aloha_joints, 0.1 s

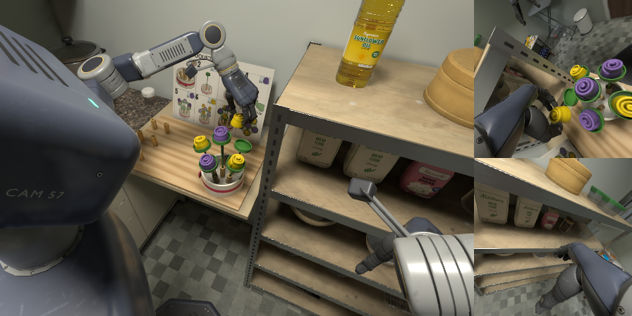R joints 71 94 -51 121 81 -94 61, 422 -241 285, 9 14 -99, 98 -18 7, 96, tips 15 -12 123, 21 106 124, 4 106 125, -13 107 122, -28 104 102. L joints 56 99 -73 78 117 -85 -64, 518 250 244, 18 13 -97, -8 99 12, 32, tips 15 -24 124, 23 -72 125, 6 -71 125, -10 -42 59, -21 -41 53. Torso joints 620. Base. Camera 97 -196 699, 47 50 -72, 75 -66 3
[0.981, 1.724, -1.272, 1.353, 2.044, -1.487, -1.114, 0.34, 0.015, -0.024, 0.124, 0.023, -0.072, 0.125, 0.006, -0.071, 0.125, -0.010, -0.042, 0.059, -0.021, -0.041, 0.053, 1.238, 1.632, -0.891, 2.113, 1.421, -1.643, 1.062, 1.00, 0.015, -0.012, 0.123, 0.021, 0.106, 0.124, 0.004, 0.106, 0.125, -0.013, 0.107, 0.122, -0.028, 0.104, 0.102, 0.620, 0.000, 0.000, 0.000]

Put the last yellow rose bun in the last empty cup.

[0.914, 1.705, -1.301, 1.401, 2.036, -1.451, -1.065, 0.19, 0.015, -0.029, 0.124, 0.023, -0.069, 0.125, 0.006, -0.070, 0.125, -0.011, -0.042, 0.059, -0.021, -0.041, 0.054, 1.238, 1.632, -0.890, 2.113, 1.421, -1.644, 1.063, 1.00, 0.015, -0.012, 0.123, 0.021, 0.106, 0.124, 0.004, 0.106, 0.125, -0.013, 0.107, 0.122, -0.028, 0.104, 0.102, 0.620, 0.000, 0.000, 0.000]
